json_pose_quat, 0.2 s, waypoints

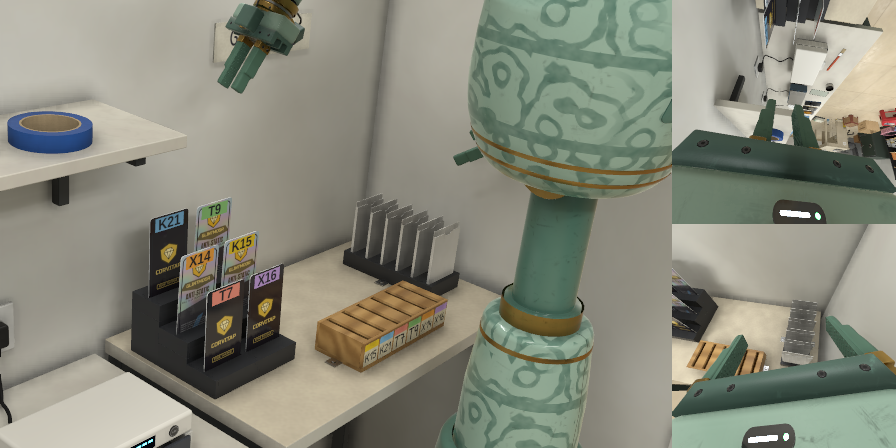R 358 -289 338, 80 21 -56, 36 -92 17, 110. L 484 223 493, 4 56 -83, -100 7 0, 24. Base. Camera -607 1243 875, 59 -71 -38, -74 -67 10
{"right": {"position": [0.358, -0.289, 0.338], "rotation": [0.012, -0.861, -0.201, -0.468], "gripper": 0.110}, "left": {"position": [0.484, 0.223, 0.493], "rotation": [0.213, -0.653, 0.698, 0.201], "gripper": 0.024}, "base": [0.000, 0.000, 0.000]}

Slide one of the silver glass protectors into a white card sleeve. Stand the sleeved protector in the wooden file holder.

{"right": {"position": [0.356, -0.313, 0.338], "rotation": [0.008, -0.876, -0.075, -0.476]}, "left": {"position": [0.490, 0.173, 0.486], "rotation": [0.118, -0.700, 0.693, 0.124]}}
